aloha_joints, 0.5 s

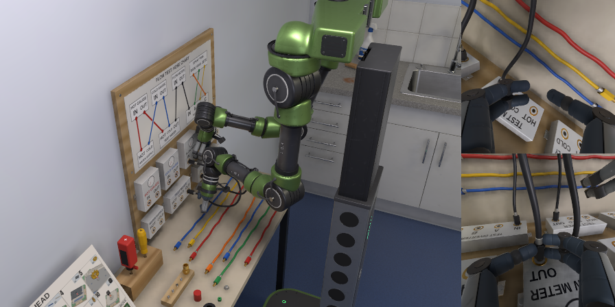R joints -26 12 94 -34 -107 -73, 533 -56 1052, 18 17 -97, -6 99 16, 6, tips 0 -10 125, 12 13 131, -12 14 132. L joints -24 -5 96 -22 -98 -35, 456 96 948, 39 -20 -90, -39 85 -36, 24, tips 0 21 130, 12 -20 130, -12 -20 130. Torso joints 841. Base. Camera -260 1354 2106, 36 -76 -54, -91 -42 -1
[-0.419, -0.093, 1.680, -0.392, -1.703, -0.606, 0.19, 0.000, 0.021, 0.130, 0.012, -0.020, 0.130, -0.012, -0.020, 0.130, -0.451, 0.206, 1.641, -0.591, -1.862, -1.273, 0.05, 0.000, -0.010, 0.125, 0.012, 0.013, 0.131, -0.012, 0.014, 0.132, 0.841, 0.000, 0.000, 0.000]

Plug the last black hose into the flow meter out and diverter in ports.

[-0.416, -0.087, 1.671, -0.391, -1.702, -0.608, 0.19, 0.000, 0.022, 0.130, 0.012, -0.020, 0.131, -0.012, -0.020, 0.131, -0.434, 0.248, 1.583, -0.587, -1.840, -1.276, 0.00, 0.000, 0.006, 0.115, 0.012, -0.005, 0.120, -0.012, -0.004, 0.121, 0.841, 0.000, 0.000, 0.000]
